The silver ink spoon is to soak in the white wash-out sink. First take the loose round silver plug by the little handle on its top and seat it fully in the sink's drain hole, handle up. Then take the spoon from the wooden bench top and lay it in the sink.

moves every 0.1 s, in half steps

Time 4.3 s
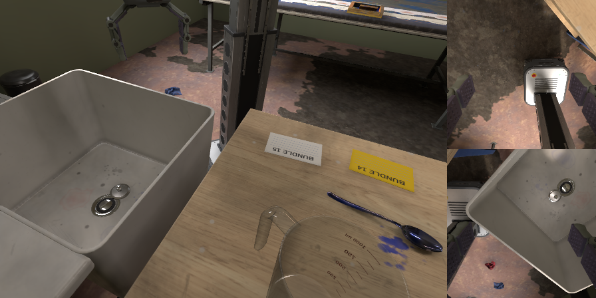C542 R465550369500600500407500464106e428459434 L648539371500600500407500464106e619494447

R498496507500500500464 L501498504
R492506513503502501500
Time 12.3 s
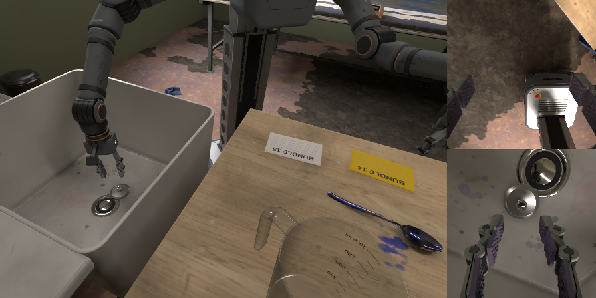C542 R414651381501600496401500490044e427543445 L648611371500600500407500464106e619564447

R501544502e497542491 L501548502e501556497
R501536504e496530489 L501538502e501550497
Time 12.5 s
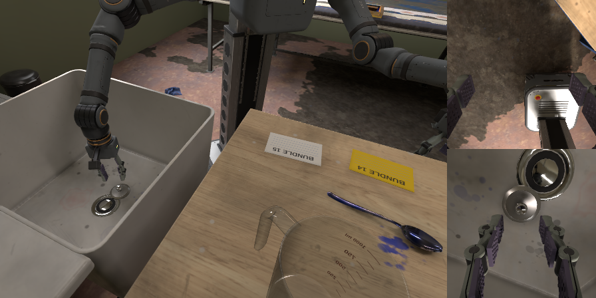C542 R414656380500600496401500490044e427546445 L648615371500600500407500464106e619568447

R501526502e499522490 L501528502e501536497
R501516504
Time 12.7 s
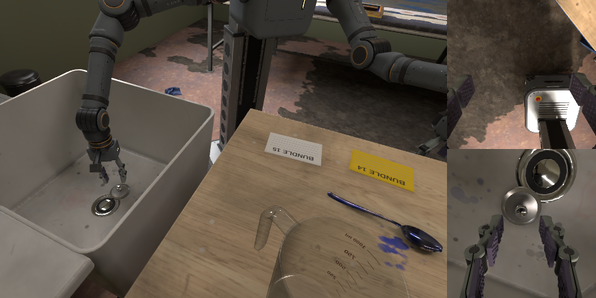C542 R414658380500600496401500490044e426548444 L648617371500600500407500464106e619572446

hold
L499504504
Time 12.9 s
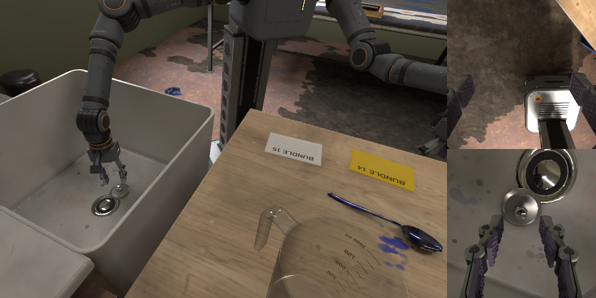C542 R414659380500600496401500490044e426549443 L648618371500600500407500464106e619573446

hold
hold
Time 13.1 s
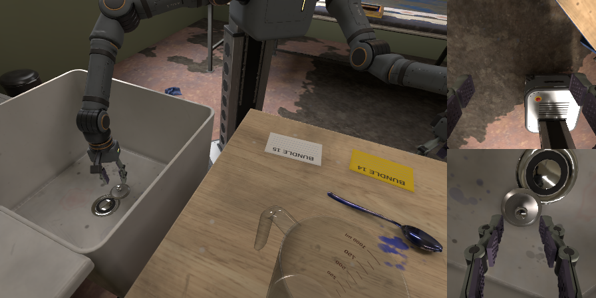C542 R414659380500600496401500490044e426549443 L648618371500600500407500464106e619573446

hold
R501496504
R501496504500500500492
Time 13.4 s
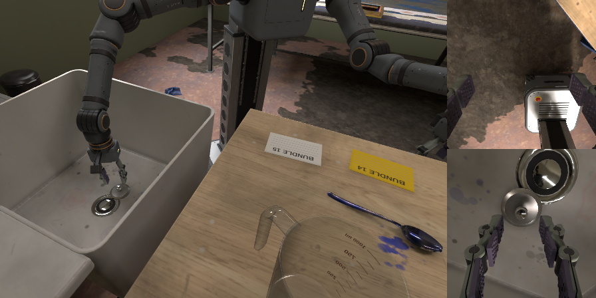C542 R414659380501600496401500490044e426549443 L648618371500600500407500464106e619573447

R499506504
R500522506
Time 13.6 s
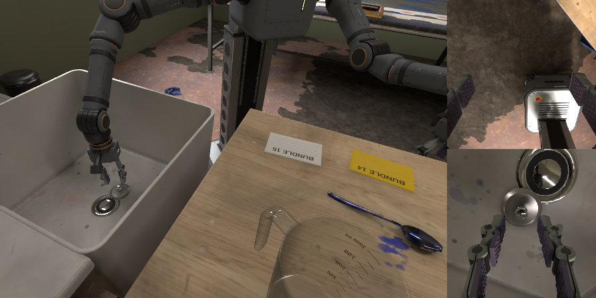C542 R414659380501600497401500490036e426549444 L648618371500600500407500464106e619573447

R500538506
R502548506 L501498502
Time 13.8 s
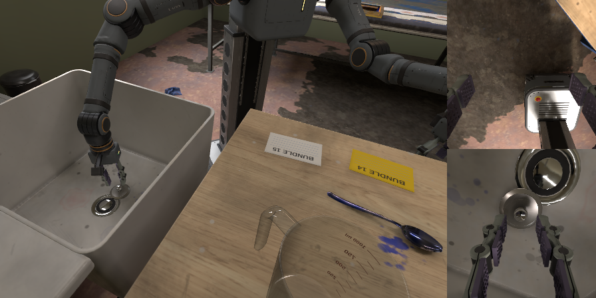C542 R414662381501600497401500490036e427554446 L648618371500600500407500464106e619573447

R501548504
R503542503
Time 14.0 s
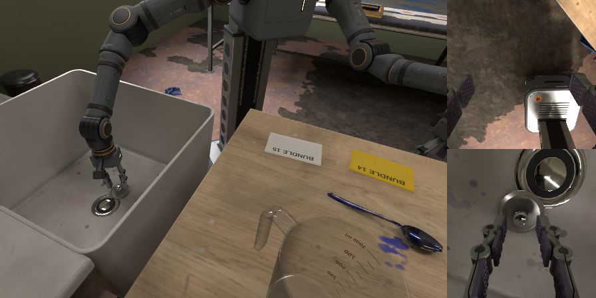C542 R414666381501600497401501490036e429560447 L648618371500600500407500464106e619573446

R503530503
hold
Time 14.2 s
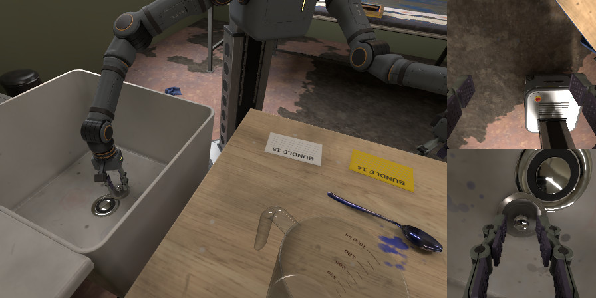C542 R414669381501600497401501490036e431565448 L648618371500600500407500464106e619573446

hold
R501500502498500501464
